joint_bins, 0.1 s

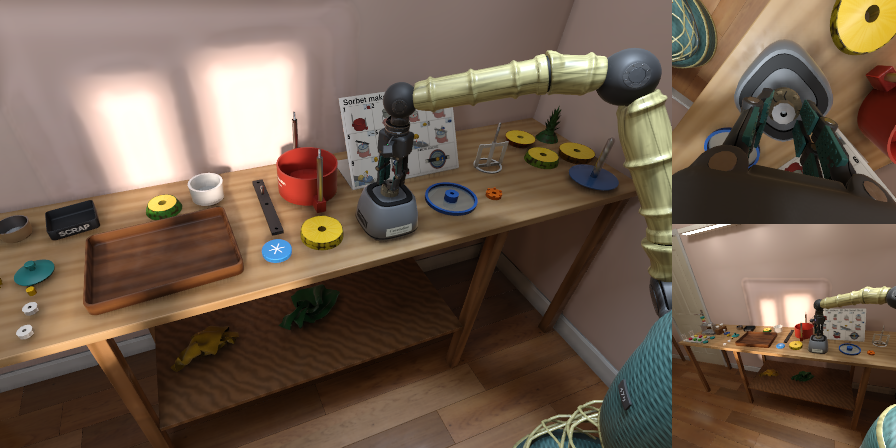R joints 152 22 10 81 -25 -74 119, 800 -380 162, 0 1 -100, 92 -40 0, 38. Torso joints 400. Base. Camera 686 601 816, 20 -74 -65, -96 -28 2

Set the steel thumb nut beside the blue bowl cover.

129 128 128 129 128 130 128 36 128 128 128 128
